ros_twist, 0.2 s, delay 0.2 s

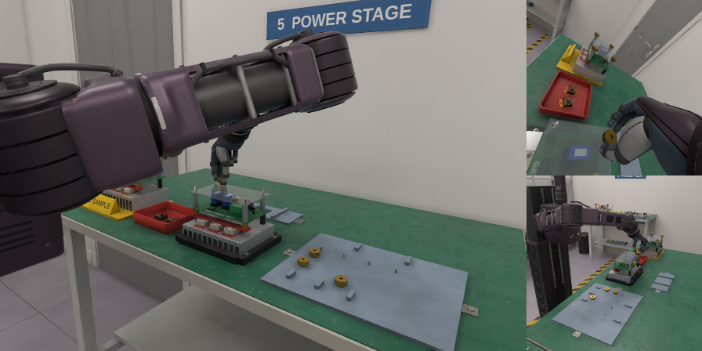R 518 40 126, 0 0 -100, 49 87 0, 25, tips 13 20 104, 20 58 105, 5 59 105, -8 33 54, -18 33 48. Base. Camera -59 -476 324, 80 55 -24, 57 -82 2

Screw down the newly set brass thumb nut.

twist: {linear: {x: 0.000, y: 0.001, z: 0.000}, angular: {x: 0.00, y: 0.01, z: 1.80}}
gripper: {position: 0.016}
thumb: {thumb_x: 0.000, thumb_y: 0.010, thumb_z: 0.000}
index: {index_x: 0.000, index_y: -0.010, index_z: 0.000}
middle: {middle_x: 0.000, middle_y: -0.013, middle_z: 0.000}
ring: {ring_x: 0.000, ring_y: 0.000, ring_z: 0.000}
little: {little_x: 0.000, little_y: 0.000, little_z: 0.000}
cmd_vel: {linear: {x: 0.000, y: 0.000}, angular: {z: 0.00}}
